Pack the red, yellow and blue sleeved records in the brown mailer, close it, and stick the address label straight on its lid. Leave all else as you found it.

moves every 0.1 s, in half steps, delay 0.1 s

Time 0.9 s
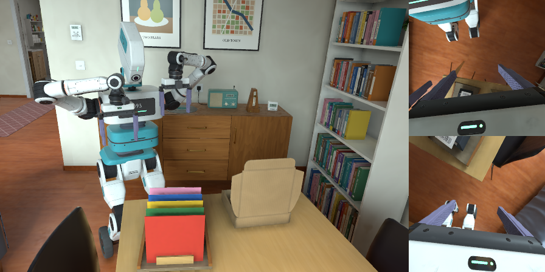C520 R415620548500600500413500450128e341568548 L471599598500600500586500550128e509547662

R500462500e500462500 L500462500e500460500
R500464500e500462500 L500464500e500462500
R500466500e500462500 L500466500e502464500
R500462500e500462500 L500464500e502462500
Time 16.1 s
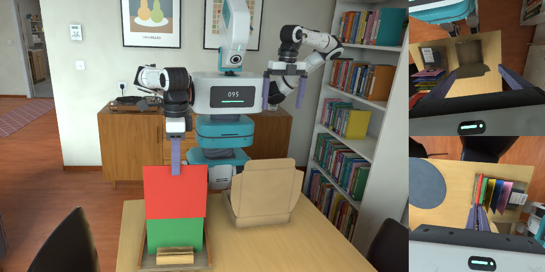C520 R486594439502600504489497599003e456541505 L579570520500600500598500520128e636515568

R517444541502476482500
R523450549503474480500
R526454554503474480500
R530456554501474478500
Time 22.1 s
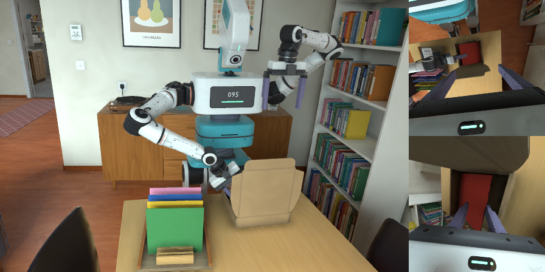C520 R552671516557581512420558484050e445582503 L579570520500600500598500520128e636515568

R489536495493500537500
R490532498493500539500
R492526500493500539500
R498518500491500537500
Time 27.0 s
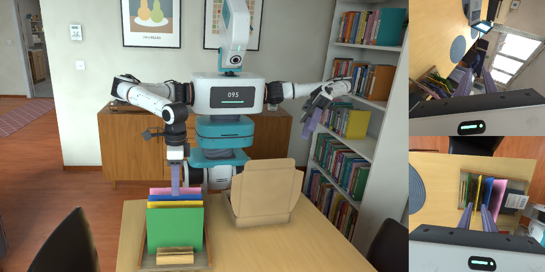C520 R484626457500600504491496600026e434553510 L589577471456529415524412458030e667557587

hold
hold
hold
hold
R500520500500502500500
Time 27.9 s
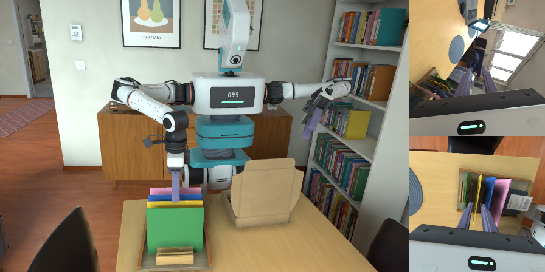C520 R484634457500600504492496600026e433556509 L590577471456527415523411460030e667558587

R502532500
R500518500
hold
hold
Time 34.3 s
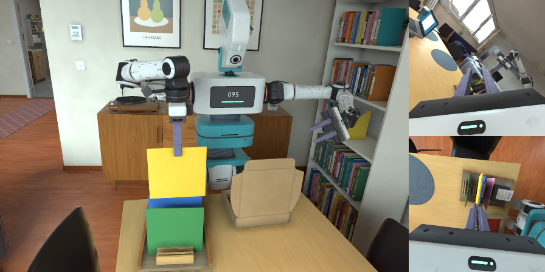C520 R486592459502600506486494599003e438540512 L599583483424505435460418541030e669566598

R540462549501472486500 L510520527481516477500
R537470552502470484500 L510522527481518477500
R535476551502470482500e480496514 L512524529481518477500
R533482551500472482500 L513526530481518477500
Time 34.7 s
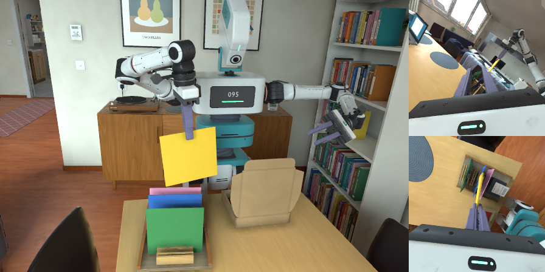C520 R496582471512599508462497592003e435538515 L602588489417510445452436561030e669567599

R531488551500474482500 L513526532481520477500
R527496552498474481500 L513526532483520475500
R525504551498474481500 L513526530485520476500
R525510551499476479500 L513524532483520477500
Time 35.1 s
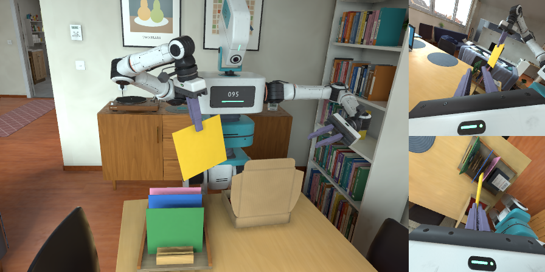C520 R502580481522597510446504584003e430540517 L605593496413518455452453574030e669567600

R525516549499476479500 L515526532483520477500
R524522547496476481500 L519526531485520476500
R522526546494478480500 L519524531485522476500
R522532544493480478500 L519522531485522478500
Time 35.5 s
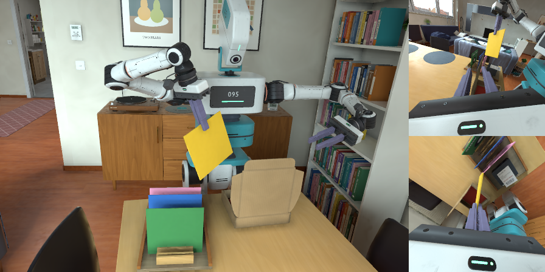C520 R508584493536592513431517571003e421547521 L609599504411530467459473587030e669567600

R523536542493478478500 L522522530485522478500
R525542541493478478500 L524520528485522476500
R528546539491480477500e472530524 L525516526485522476500
R528550538489480477500 L523514524487520478500
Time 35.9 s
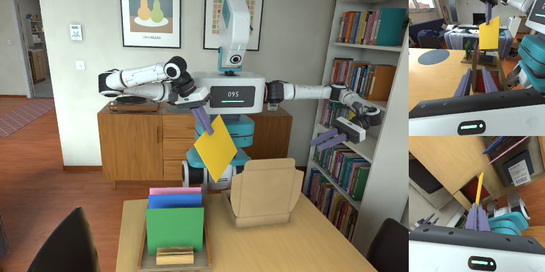C520 R513593503549586514425533557003e414555526 L614604510412542477471491595030e669567600

R531554536487480476500 L520512521490518483500
R533560533487480478500 L512506511494510490500
R536564529485480478500
R541566526485480478500
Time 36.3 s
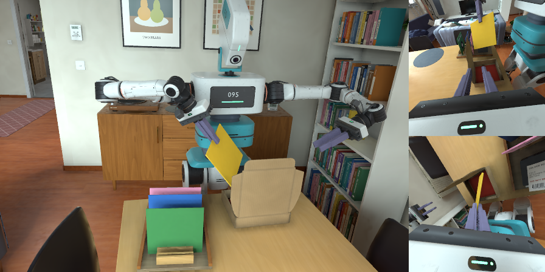C520 R520604510560579514425549543003e411561529 L618606514415550483480500598030e669567600

R542566524483480477500
R545566519483480477500
R546568515482482479500e512526484
R549568512480482481500
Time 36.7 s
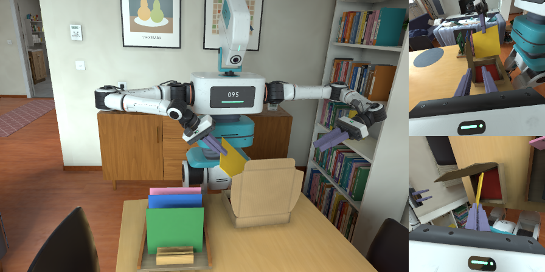C520 R530621515572568515430568522003e411570528 L617606514415550483480500598030e669566600

R553568511478482480500
R556570507480482481500
R557568503480482481500
R549558501481486485500
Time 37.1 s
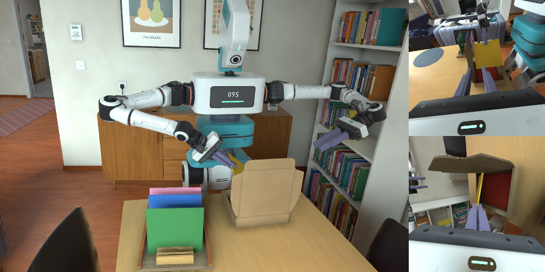C520 R541634517578560516439579503003e416577522 L617606514415550483480500598030e669566600

R537544501486490489500
R521524499493494494500
hold
hold
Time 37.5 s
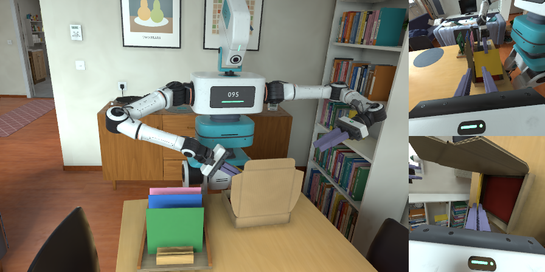C520 R549644518582554517447584490003e423586517 L617606514415550483480500598030e669566600

hold
R511524496
R520550494
R524562495e530532485
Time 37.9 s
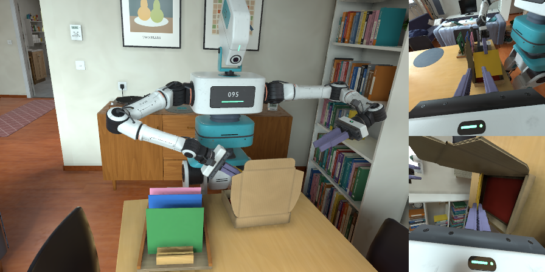C520 R550646517582555517446584490003e424587517 L617606514415550483480500598030e669566600

R522558495e530528487
R515546497
R506530499498500500527
hold
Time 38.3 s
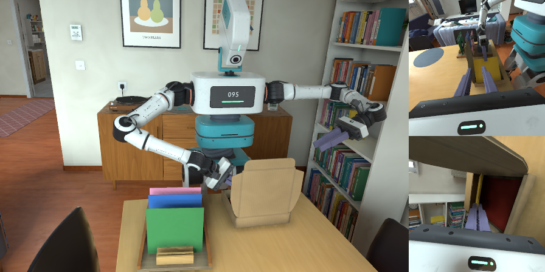C520 R555658516582555517446584490003e430594514 L618606514415550483480500598030e669566600

R500502498
hold
hold
hold
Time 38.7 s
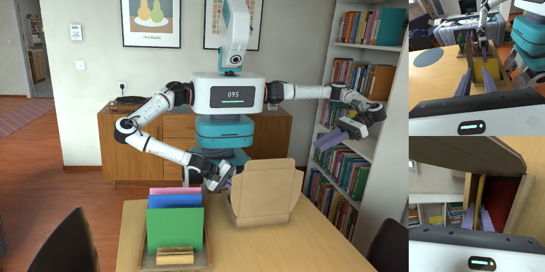C520 R555660516582554516447584489026e431595514 L618606514415550483480500598030e669566600

R498502500500500502520
R498508500498500516500
R496516499495500532500
R491528496493500537500
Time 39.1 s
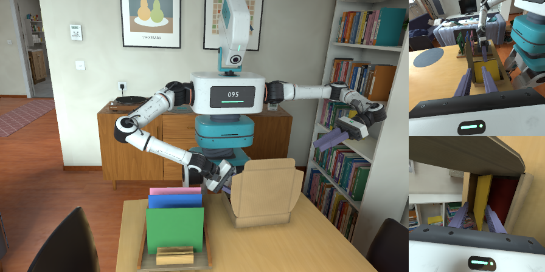C520 R555661516579559516443581489050e433591512 L617606514415550483480500598030e669566600

R485536494493500537500
R482542496493502537500
R484542496491502537500
R486540497491500539500
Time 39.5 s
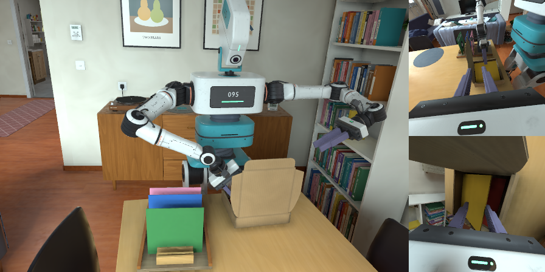C520 R552670516557581511420558485050e446584503 L617606514415550483480500598030e669566600

R488538497493500539500
R490532498493500537500
R492526498493500537500
R496518499493500537500
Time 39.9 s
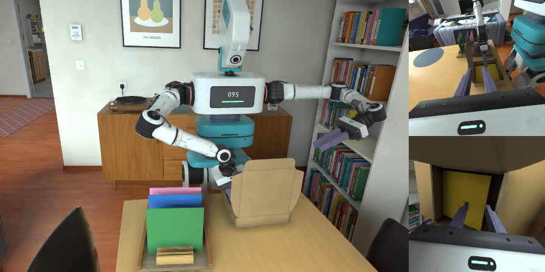C520 R549677515534594507408535482050e459583499 L617606514415550483480500598030e669566600

R502512500491500537500
R503514503491500537500
R502516500494500535500
R496510499497500522500
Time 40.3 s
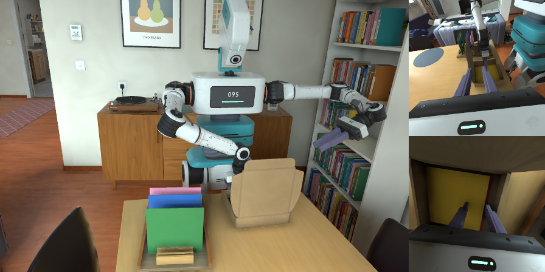C520 R549680515506600501402506481050e479581498 L617606514415550483480500598030e669566600

R492502500498500508500
R488502499
R490504498
R494504499
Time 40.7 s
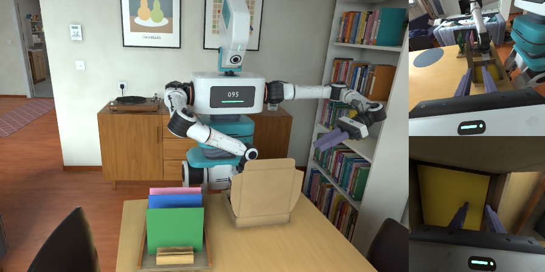C520 R548681515496600499402496481050e486581499 L617606514415550483480500598030e669566600

hold
R496504499500500502500
hold
hold
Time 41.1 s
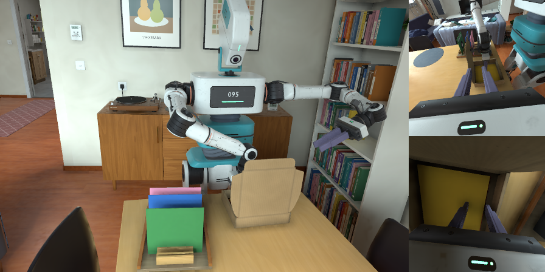C520 R548681515496600499402496481051e485581499 L618606514415550483480500598030e669566600

R496488499
R496468499
R502440500
R497424503500504500500e485450494
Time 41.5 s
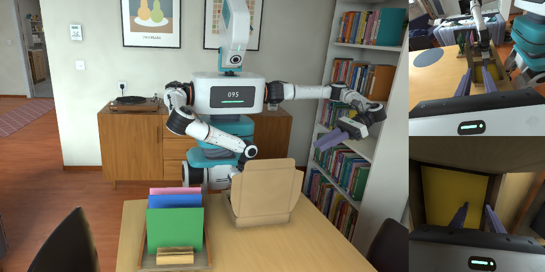C520 R547676515496600499402496481050e484578498 L617606514415550483480500598030e669566600

R484420506498512500500e475446494
R470424507498522500497e462448497
R462430503499528498500e453452499 Le499496498
R459434500499530498500
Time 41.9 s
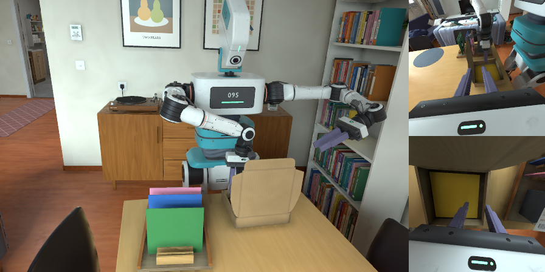C520 R543659516497600498400496493050e479567497 L618606514415550483480500598030e669567600

R456436496499532498500
R453442489498534500496
R455444481499536498500
R457448475499536498500
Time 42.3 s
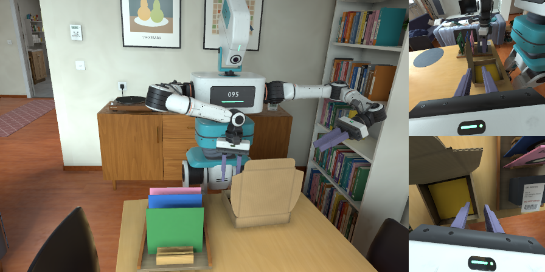C520 R533645514498600497402499518043e466558498 L618606514415550483480500598030e669565600

R456454469499536498500
R459460466499534498496
R460466462500534498500
R459470457500534500500
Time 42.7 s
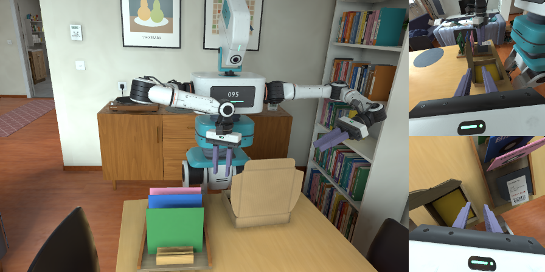C520 R524635507500600496410502544039e452553502 L618606514415550483480500598030e669565600

R458474451500534500500
R460478451502534499496
R459480449500534498500
R459484447500534498500e467494519
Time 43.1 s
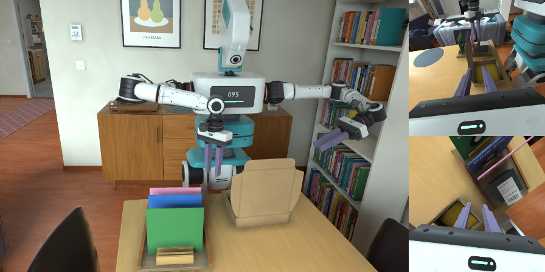C520 R513629495500600497427502569035e439552507 L617606514415550483480500598030e669565600

R457488447502534500500
R457490447502534500496
R455494448502534500500
R453496448502534500500
